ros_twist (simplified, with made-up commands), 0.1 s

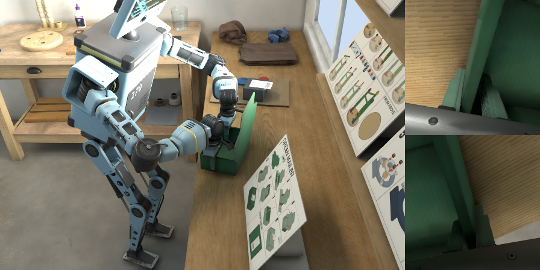R 468 -122 829, 1 -1 -100, -1 -100 1, 9. L 460 102 828, 0 -2 -100, 0 -100 2, 23. Base. Camera 916 -1368 1938, -30 76 -58, 94 34 -4

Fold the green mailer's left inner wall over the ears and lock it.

right_twist: {linear: {x: 0.000, y: 0.000, z: 0.000}, angular: {x: 0.00, y: 0.00, z: 0.00}}
right_gripper: {position: 0.000}
left_twist: {linear: {x: -0.002, y: 0.017, z: 0.020}, angular: {x: 0.00, y: 0.00, z: 0.00}}
left_gripper: {position: 0.000}
cmd_vel: {linear: {x: 0.000, y: 0.000}, angular: {z: 0.00}}
